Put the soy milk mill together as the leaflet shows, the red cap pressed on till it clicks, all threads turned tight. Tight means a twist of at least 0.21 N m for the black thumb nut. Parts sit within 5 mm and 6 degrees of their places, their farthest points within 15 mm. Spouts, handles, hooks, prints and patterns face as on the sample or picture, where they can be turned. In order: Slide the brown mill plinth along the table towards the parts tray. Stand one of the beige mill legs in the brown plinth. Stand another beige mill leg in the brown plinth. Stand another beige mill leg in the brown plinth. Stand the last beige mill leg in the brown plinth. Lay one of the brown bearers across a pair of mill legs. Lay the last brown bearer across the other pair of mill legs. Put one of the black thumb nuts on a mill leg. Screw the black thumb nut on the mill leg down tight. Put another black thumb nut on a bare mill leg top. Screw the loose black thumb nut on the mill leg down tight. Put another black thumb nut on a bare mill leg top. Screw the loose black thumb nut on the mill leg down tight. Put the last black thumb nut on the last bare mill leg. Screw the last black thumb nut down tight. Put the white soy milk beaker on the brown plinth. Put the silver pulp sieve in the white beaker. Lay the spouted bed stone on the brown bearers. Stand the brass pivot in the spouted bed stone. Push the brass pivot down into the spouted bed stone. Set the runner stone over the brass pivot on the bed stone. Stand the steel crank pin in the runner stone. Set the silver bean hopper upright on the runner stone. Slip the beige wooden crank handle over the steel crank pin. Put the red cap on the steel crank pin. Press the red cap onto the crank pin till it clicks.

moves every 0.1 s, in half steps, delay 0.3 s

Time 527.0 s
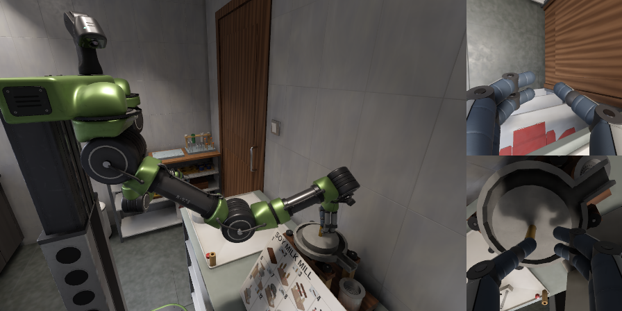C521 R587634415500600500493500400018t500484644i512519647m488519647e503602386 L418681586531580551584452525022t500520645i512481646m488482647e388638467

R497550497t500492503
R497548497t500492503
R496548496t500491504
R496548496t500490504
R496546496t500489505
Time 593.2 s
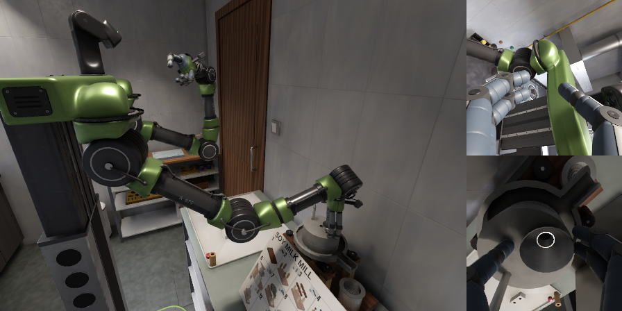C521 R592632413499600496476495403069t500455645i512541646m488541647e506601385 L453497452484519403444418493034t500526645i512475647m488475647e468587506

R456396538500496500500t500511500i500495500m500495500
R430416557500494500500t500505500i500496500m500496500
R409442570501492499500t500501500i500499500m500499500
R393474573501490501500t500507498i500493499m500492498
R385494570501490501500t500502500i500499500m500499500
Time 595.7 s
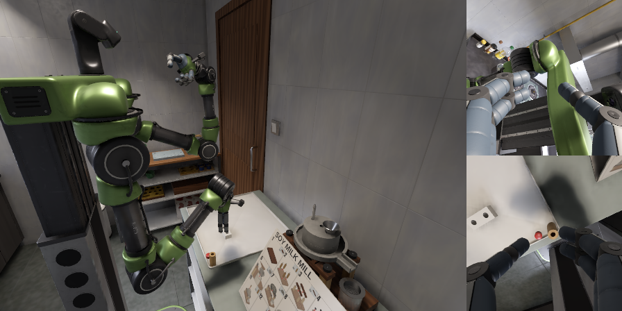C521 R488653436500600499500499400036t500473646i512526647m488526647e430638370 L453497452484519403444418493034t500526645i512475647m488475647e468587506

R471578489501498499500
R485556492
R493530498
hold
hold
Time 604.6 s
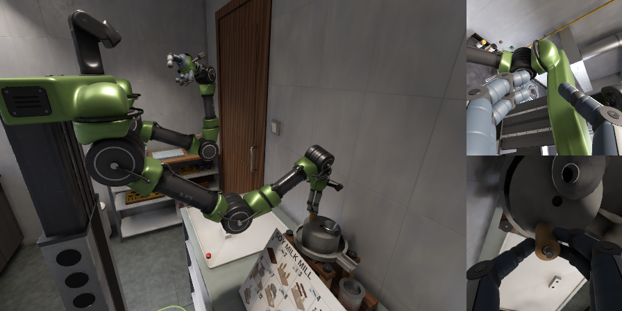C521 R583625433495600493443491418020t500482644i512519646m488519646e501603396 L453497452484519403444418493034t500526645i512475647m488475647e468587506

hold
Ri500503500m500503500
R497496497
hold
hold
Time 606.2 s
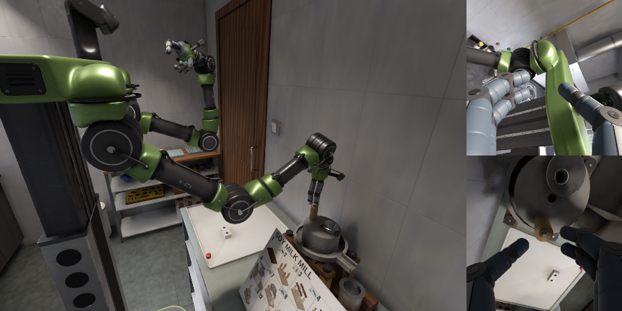C521 R582611432495600492443491418038t500473645i512527647m488528647e501590396 L453483452484519403444418493034t500526645i512475647m488475647e469572506

R497446500e503444503 L496448498e499450499
R497448500e503444503 L496450498e499452499
R497446500e504444502 L496448498e499450499
R497446500e504444502 L497448500e499450499
R497448500e504444502 L497448500e499450499
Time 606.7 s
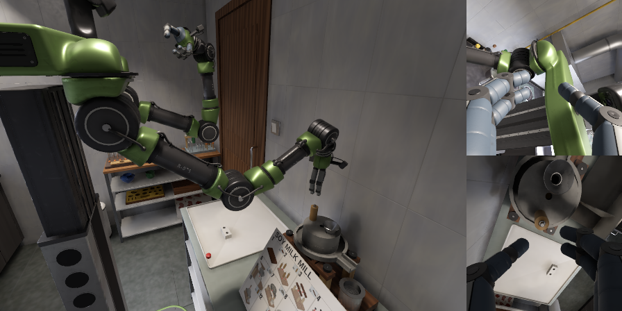C521 R583601432495600492443491418038t500473645i512527647m488528647e501579396 L453473452484519403444418493034t500526645i512475647m488475647e469561506

R496450498e501446501 L497452500e496454498
R496460498e500448500 L496460498e493464496
R497474497 L496476498
hold
hold
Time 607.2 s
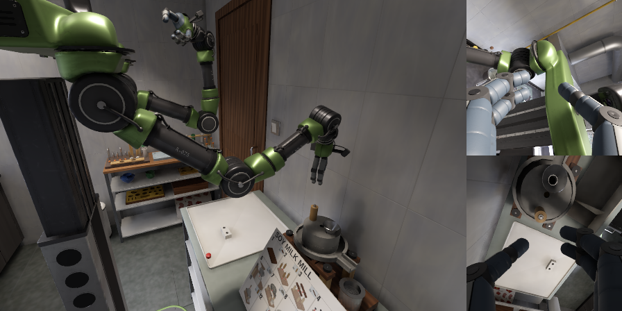C521 R583590432494600492443491418038t500473645i512527647m488528647e501568396 L453462452484519403444418493034t500526645i512475647m488475647e469550506

hold
hold
hold
R494496500i500498500m500498500
R483492502500496500500t500502500i500497499m500497499
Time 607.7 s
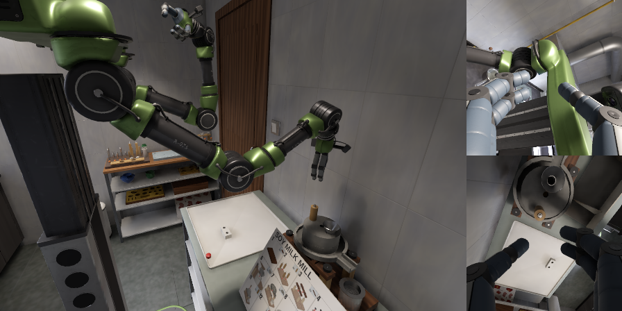C521 R583588432495600492443491418038t500473645i512527647m488528647e501566396 L453460452484519403444418493034t500526645i512475647m488475647e468549506

R464492506500490500500t500510498i500491498m500491498
R436500508501482499500t500503500i500496499m500496499
R411516510503474500500t500499501i500501501m500501501
R389532511503468500500i500504501m500503501 L496498498
R378544511503464500500
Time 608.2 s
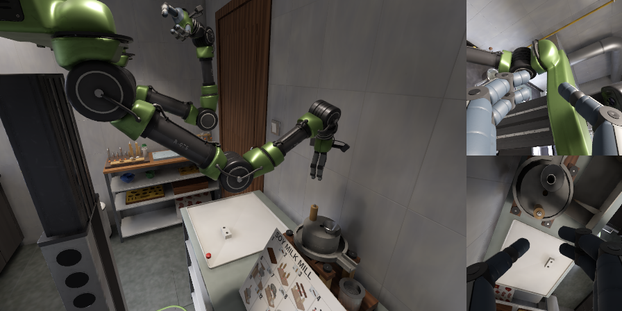C521 R580587433495600492446491416028t500477644i512522646m488523646e498569396 L453460452484519403444418493034t500526645i512475647m488475647e468549506

R372554510503462500500m500501500
R372560510501462501500
R375564511503464503500
R378566511503464503500
R378570511504464502500
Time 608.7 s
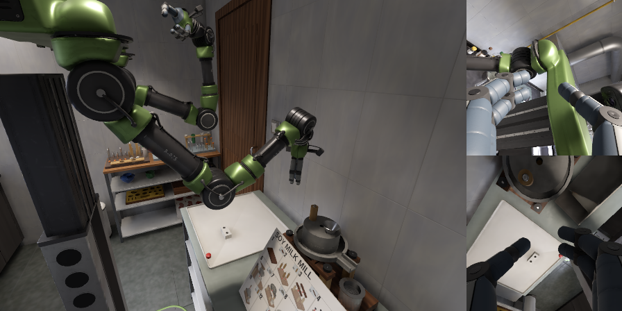C521 R556595435498600494468493405033t500474646i512525647m488524647e481584393 L453460452484519403444418493034t500526645i512475647m488475647e468549506

R379572509503464500500
R381576511503466500500
R384578511503466500500
R387580511504468502500
R388584510504468502500
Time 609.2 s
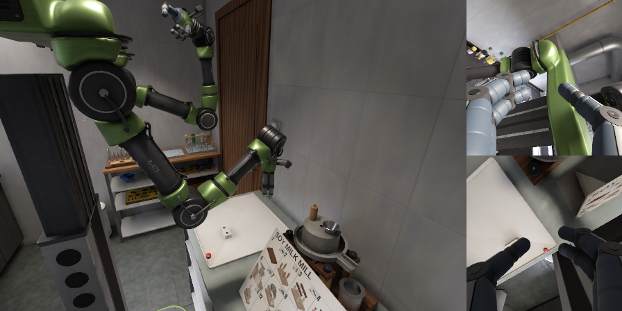C521 R530610438499600495494495400033t500474646i512525647m488525647e460595387 L453460452484519403444418493034t500526645i512475647m488475647e468549506

R392586508503468503500
R394590507503468500500
R398594508503470500500
R399598507503472500500
R404600509503472500500
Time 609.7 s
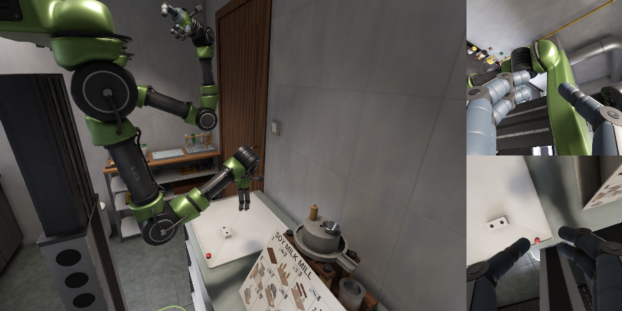C521 R504630441500600497521497402033t500474646i512525647m488525647e440600378 L453460452484519403444418493034t500526645i512475647m488475647e468549506

R408604507503474500500
R416610508503476500500
R423616506503478500500
R432620504503480500500
R440622504503482500500
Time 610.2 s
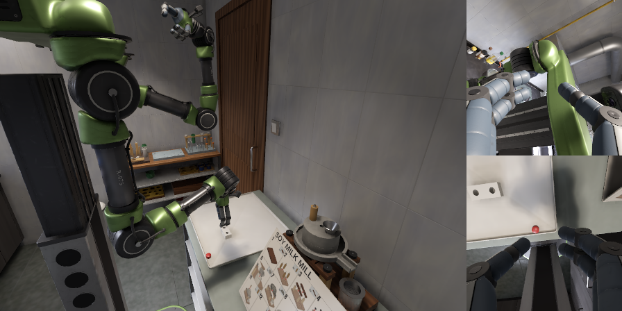C521 R486650442500600498539498408034t500474646i512525647m488525647e428601368 L453460452484519403444418493034t500526645i512475647m488475647e468549506

R455618502501488501500
R469606502501492501500
R483584500
R492558500
R497532500501498499500
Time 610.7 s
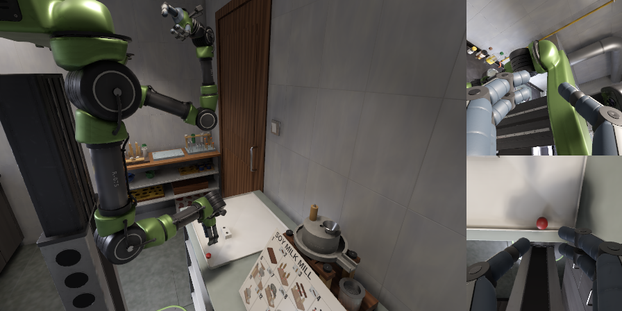C521 R472678444500600499551499414034t500474646i512525647m488525647e426600366 L453460452484519403444418493034t500526645i512475647m488475647e468549506

hold
hold
hold
hold
hold
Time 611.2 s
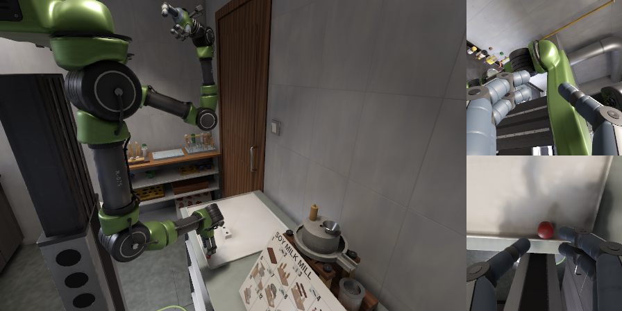C521 R472686444500600500552500415034t500474646i512525647m488525647e428601367 L453460452484519403444418493034t500526645i512475647m488475647e468549506

R499500499
hold
R500500500
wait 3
R499508499
R501518499
R501530499501502501500
R500534500
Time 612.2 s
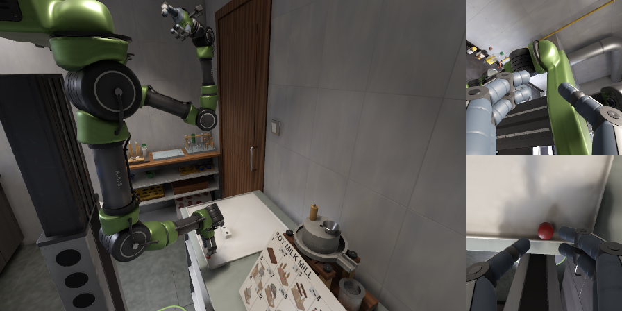C521 R472686444500600500552500415034t500474646i512525647m488525647e428601367 L453460452484519403444418493034t500526645i512475647m488475647e468549506

R499532499
R499524499
R499514499
hold
hold
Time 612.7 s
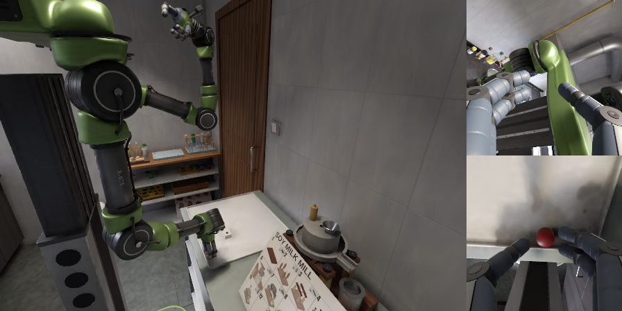C521 R472693444499600500552501414034t500474646i512525647m488525647e430601370 L453460452484519403444418493034t500526645i512475647m488475647e468549506

Rt500505500i500496500m500496500
Rt500512500i500488500m500488500
Ri500488500
Rt500509497i500492498m500492498
Rt500520490i500484493m500483493
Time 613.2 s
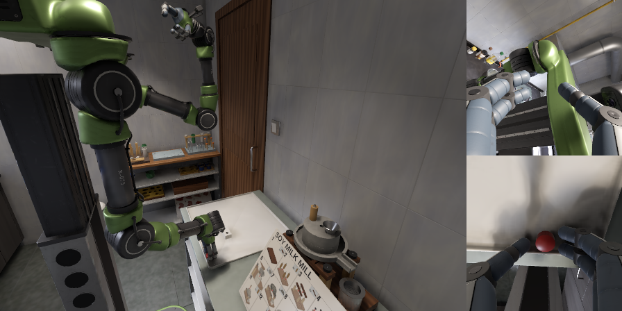C521 R472694444500600500552501414030t500476646i512524647m488524647e430601370 L453460452484519403444418493034t500526645i512475647m488475647e468549506

Rt500525487i500482492m500480491
Rt500523488i500482492m500479491
Ri500481492
Rm500478491
hold
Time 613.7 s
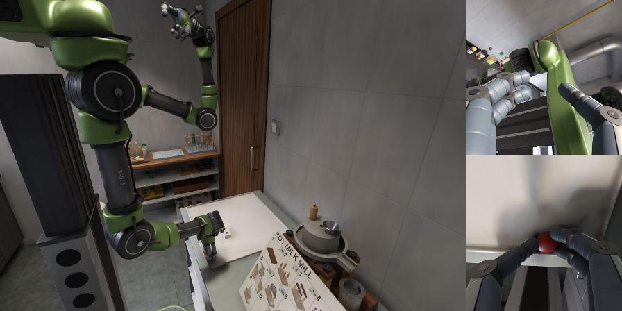C521 R472694444500600500552501414013t500486644i512515646m488517647e430601370 L453460452484519403444418493034t500526645i512475647m488475647e468549506

hold
R500486500
R500470500
R501440499
R504414499
R514390498
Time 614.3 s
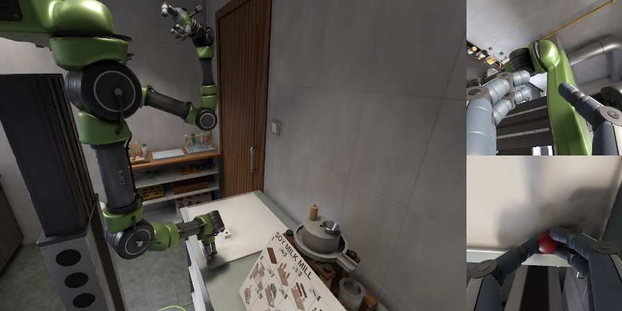C521 R472692444500600500552501414013t500486644i512515646m488517647e429601369 L453460452484519403444418493034t500526645i512475647m488475647e468549506

R524378496499502499500t500524487i500478490m500475489
R540372495499504499500t500527485i500476489m500473487
R551374493497506500500t500530482i500473487m500470485
R562380493499506501500
R572386492499508501500
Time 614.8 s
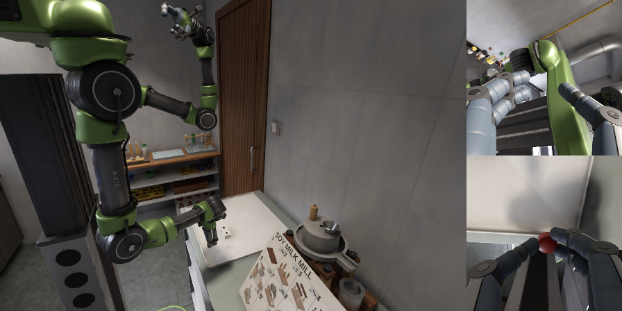C521 R476670444500600500551500414012t500486643i512515646m488517646e426600366 L453460452484519403444418493034t500526645i512475647m488475647e468549506

R582392491500508500500
R591398488500508500500
R597406489499508499500
R602410489499510499500
R608418489499510499500t500525487i500478489m500474487
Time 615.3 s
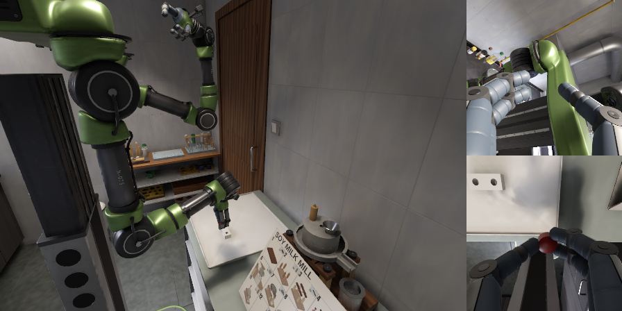C521 R492646442500600500546501411012t500487643i512515646m488517646e433601373 L453460452484519403444418493034t500526645i512475647m488475647e468549506

R612422488500510500500t500520491i500482492m500478490
R615428488499512501500
R618432488500512500500
R619438486499512499500
R621442485499512499500
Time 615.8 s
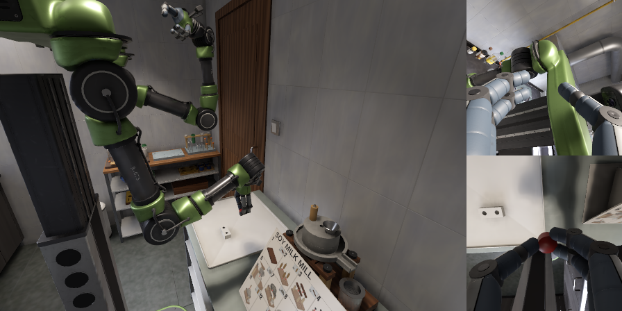C521 R516628440500600500539500408013t500486644i512515646m488517646e451598383 L453460452484519403444418493034t500526645i512475647m488475647e468549506

R624446485499512499500
R625448487499512499500
R628454487499512499500
R628458487499512499500t500523489i500480491m500477489
R629462485500512500500
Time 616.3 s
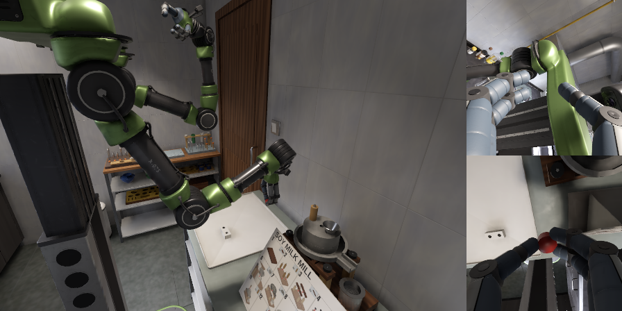C521 R545615437499600499530500405013t500486644i512515646m488517646e473590389 L453460452484519403444418493034t500526645i512475647m488475647e468549506

R628468487501512499500t500526486i500478489m500474487
R619474486500512497500t500529484i500475488m500472486
R605484489500510497500t500530483i500474487m500470485
R579494491500508497500
R553502494
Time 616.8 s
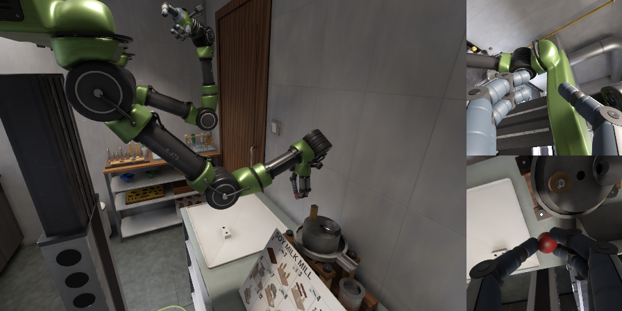C521 R573608434499600499521499402012t500486644i512514646m488516646e494574392 L453460452484519403444418493034t500526645i512475647m488475647e468549506

R524504496
Rt500528484i500476488m500472486
R499498499t500523489i500480491m500477489
Rt500521490i500482492m500478490
hold
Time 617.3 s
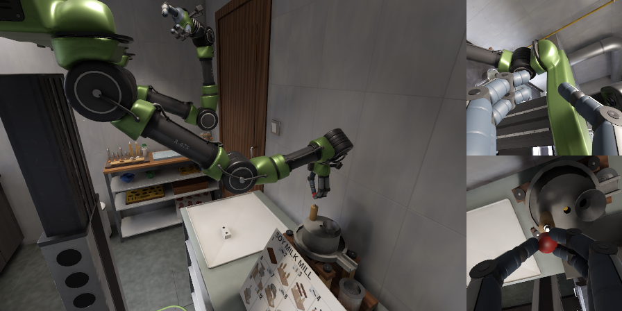C521 R582609433500600499519499402012t500486644i512514646m488516646e503565392 L453460452484519403444418493034t500526645i512475647m488475647e468549506

R497500500
R497510500494500500500
R497520500492502500500
R497532500492502500500
R496538498493500498500
R496534498
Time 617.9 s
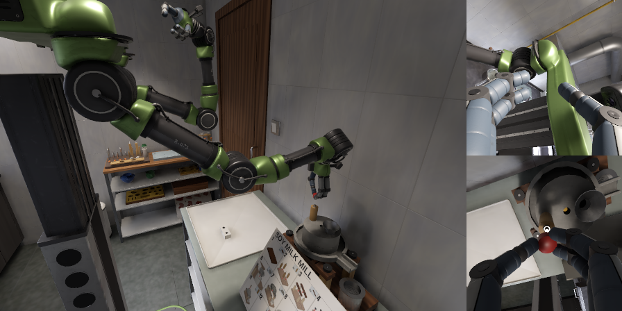C521 R582610433500600498519498402013t500486644i512514646m488516646e503565393 L453460452484519403444418493034t500526645i512475647m488475647e468549506

R496526498
R499520499
R496516498
R496512498
hold
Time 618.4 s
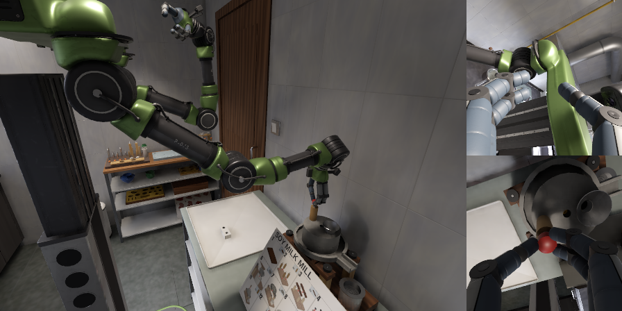C521 R582617433500600494518494402013t500486644i512514646m488516646e502565393 L453460452484519403444418493034t500526645i512475647m488475647e468549506

hold
Rt500517493i500485494m500482493
Rt500506498i500495498m500494498
Rt500499500i500501500m500501500
Rt500498500i500502500m500502500
